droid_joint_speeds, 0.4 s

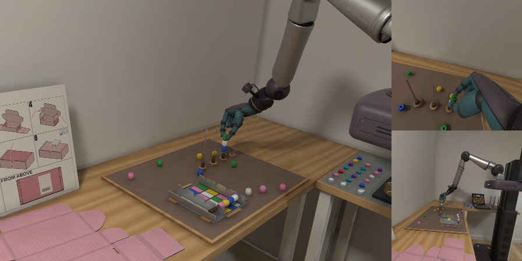R joints 7 69 -10 92 -51 -33 66, 619 -44 110, 7 37 -93, 98 -17 0, 6, tips 17 32 124, 16 60 126, 6 45 63, -10 43 56, -22 42 51. Torso joints 882. Base. Camera -160 971 593, 63 -69 -35, -71 -69 9

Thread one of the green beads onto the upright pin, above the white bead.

[0.09, 0.02, -0.03, 0.04, -0.08, -0.10, -0.03, 0.75, -0.004, -0.031, 0.001, -0.003, 0.035, 0.001, 0.000, -0.004, 0.016, 0.000, -0.005, 0.014, -0.001, -0.002, 0.008, 0.000, 0.000, 0.000, 0.000]
